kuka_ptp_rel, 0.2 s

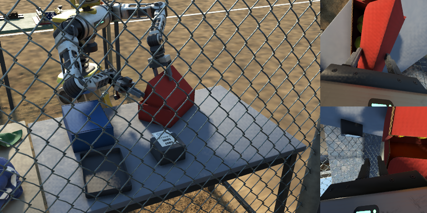R joints 45 46 -99 128 -36 -103 86, 410 -195 159, 94 -26 -22, 19 93 -30, 22. L joints 95 12 -107 94 77 -69 -14, 470 -13 176, 29 -5 -96, 94 -16 29, 67. Torso joints 458. Base. Camera 1006 -1621 926, -29 83 -47, 94 33 0

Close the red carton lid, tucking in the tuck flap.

R: PTP_REL {A1 3.34, A2 3.66, A3 -0.39, A4 -3.86, A5 5.27, A6 4.70, A7 -9.57}
R: GRIP(26.3)
L: PTP_REL {A1 -1.35, A2 0.80, A3 -4.62, A4 8.34, A5 -16.00, A6 1.87, A7 13.93}
L: GRIP(65.8)
